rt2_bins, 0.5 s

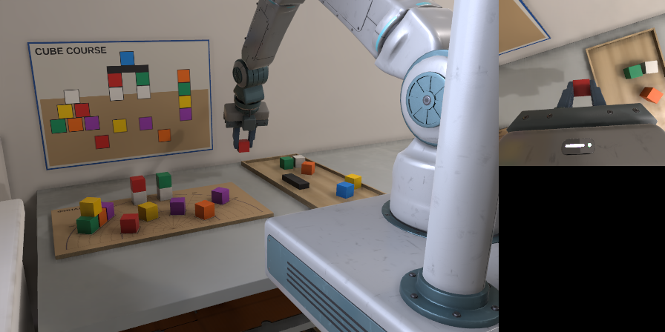R 752 -19 96, 43 -10 -90, -21 -98 0, 29. Base. Camera -318 469 382, 87 -41 -29, -43 -90 -1

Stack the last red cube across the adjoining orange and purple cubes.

0 93 215 135 129 127 106 254 128 128 128
